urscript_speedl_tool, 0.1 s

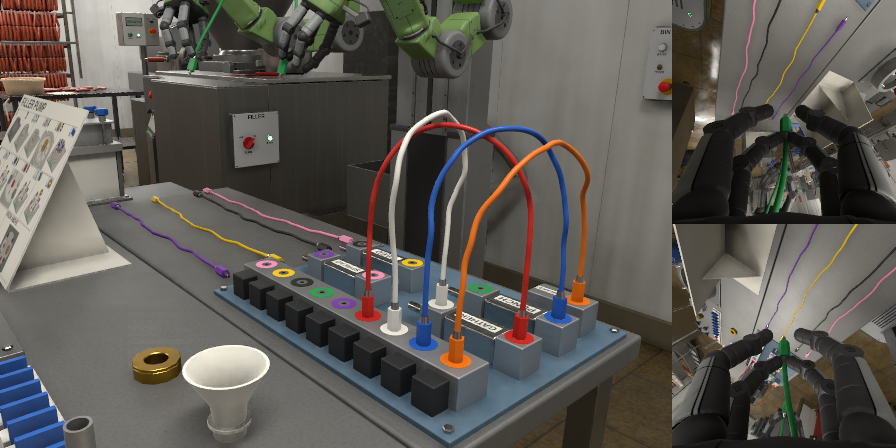R -303 9 1230, 7 88 -47, 37 42 83, 23, tips 18 -19 147, 18 19 147, -18 10 147, -18 -9 147. L -75 14 1123, -52 85 3, -40 -22 -89, 23, tips 18 20 147, 18 -20 146, -18 -7 146, -18 12 147. Base. Camera 355, 0 29 96, 100 0 0

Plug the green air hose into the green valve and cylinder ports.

speedl(in_tool([0.009, 0.012, -0.010, 0.02, -0.01, 0.00]), a=5) # right
rq_move(209) # right
set_thumb([0.000, 0.000, 0.000]) # right
set_index([0.000, 0.000, 0.000]) # right
set_middle([0.000, 0.000, 0.000]) # right
set_ring([0.000, 0.000, 0.000]) # right
speedl(in_tool([-0.013, -0.012, -0.001, -0.02, 0.01, 0.01]), a=5) # left
rq_move(207) # left
set_thumb([0.000, 0.000, 0.000]) # left
set_index([0.000, 0.000, 0.000]) # left
set_middle([0.000, 0.000, 0.000]) # left
set_ring([0.000, 0.000, 0.000]) # left
set_base([0.052, 0.051, 0.14])
